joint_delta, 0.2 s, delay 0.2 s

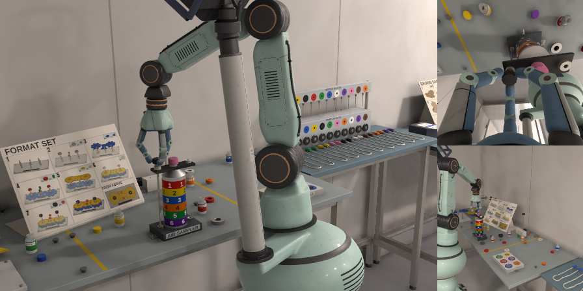R joints -21 -7 120 -1 58 166, 312 129 1093, 1 5 -100, -81 -58 -3, 25, tips 0 -22 146, 18 9 146, -18 10 146. Torso joints 269. Base. Camera -763 1107 1539, 63 -73 -27, -76 -65 -2

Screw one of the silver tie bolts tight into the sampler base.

R499498502497497158504t500499500i503502501m499501500 B500500500
